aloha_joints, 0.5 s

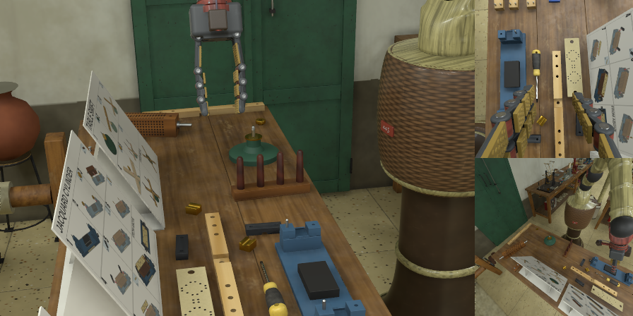R joints -18 53 -19 86 25 51 -77, 739 320 1133, 7 36 -93, 98 -18 1, 50. Torso joints 339. Base. Camera 1078 1466 1536, -28 -88 -39, -95 32 -3
[-0.307, 0.917, -0.326, 1.507, 0.431, 0.896, -1.337, 0.38, 0.339, 0.000, 0.000, 0.000]

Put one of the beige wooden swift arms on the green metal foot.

[-0.307, 0.923, -0.323, 1.507, 0.435, 0.889, -1.341, 0.38, 0.298, 0.000, 0.000, 0.000]
